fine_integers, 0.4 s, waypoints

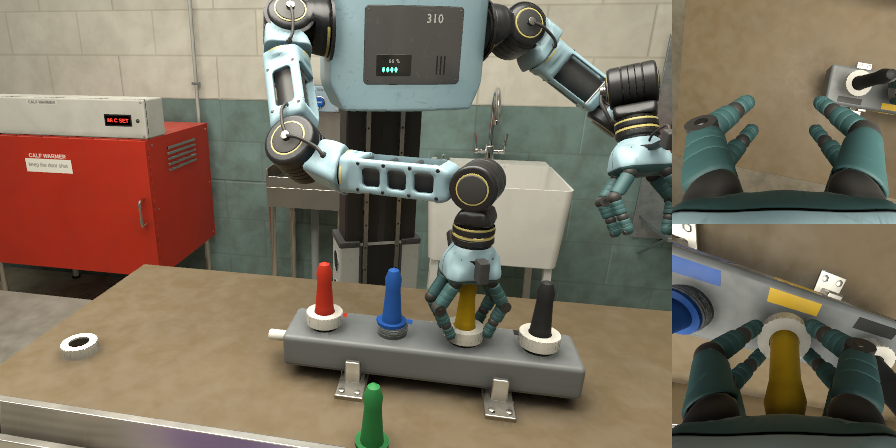R 466 -14 103, 0 0 -100, 8 100 0, 42, tips 19 -29 131, 19 29 131, -19 29 131, -19 -28 131. L 481 260 251, 42 -4 -90, -22 -97 -6, 60, tips 19 38 131, 19 -38 131, -19 -38 131, -19 38 131. Base. Camera 1101 -337 493, -93 18 -32, 19 98 0
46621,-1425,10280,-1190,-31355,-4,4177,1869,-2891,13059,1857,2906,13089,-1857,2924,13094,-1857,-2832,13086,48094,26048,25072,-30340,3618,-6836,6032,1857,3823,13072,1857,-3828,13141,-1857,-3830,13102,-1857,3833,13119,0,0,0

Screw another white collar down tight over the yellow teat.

46580,-1470,12298,-1224,-31350,30,6378,1842,-3968,13068,1857,4127,13097,-1857,4059,13101,-1857,-4130,13096,48080,26057,25097,-30321,3623,-6836,6003,1857,3803,13071,1857,-3859,13134,-1857,-3918,13088,-1857,3912,13093,-30,43,1
